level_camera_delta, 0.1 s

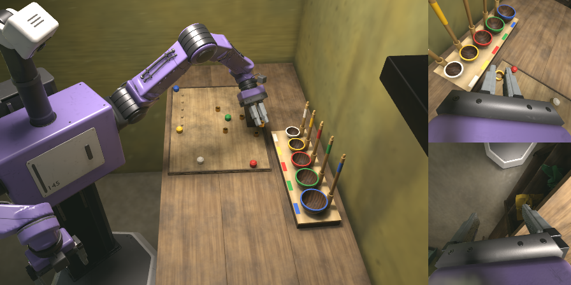R -369 876 443, 0 100 0, 73 0 68, 94. L 168 911 1037, 35 64 -68, -89 0 -45, 20. Base. Camera 1058, 0 70 71, 100 0 0

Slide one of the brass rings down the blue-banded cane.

R500500500500500500500 L542460438500481500480
